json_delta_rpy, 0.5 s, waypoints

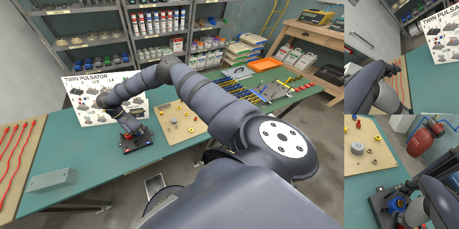R 477 -109 65, 3 -5 -100, -94 -34 -1, 29, tips 15 25 124, 24 69 126, 6 68 125, -10 43 56, -22 42 51. L 574 265 348, 0 0 -100, -100 0 0, 96, tips 15 12 123, 21 -106 124, 4 -106 125, -13 -107 122, -28 -104 102. Base. Head -39 51. Camera 109 -48 606, 49 -39 -78, -63 -78 0

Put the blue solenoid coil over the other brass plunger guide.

{"right": {"position": {"x": 0.2, "y": 0.1, "z": -0.2}, "grip": 0.39, "thumb": {"thumb_x": -0.3, "thumb_y": -4.7, "thumb_z": 0.4}, "index": {"index_x": 0.3, "index_y": 4.9, "index_z": 0.2}, "middle": {"middle_x": 0.0, "middle_y": 5.0, "middle_z": 0.3}, "ring": {"ring_x": -0.4, "ring_y": -0.5, "ring_z": 0.3}, "little": {"little_x": 0.4, "little_y": 0.0, "little_z": 0.1}}, "left": {"position": {"x": 0.0, "y": -0.1, "z": 0.1}}, "base": {"forward": -0.1, "left": 0.0, "turn_left": 0.0}, "head": {"pan": 0.2, "tilt": 0.0}}
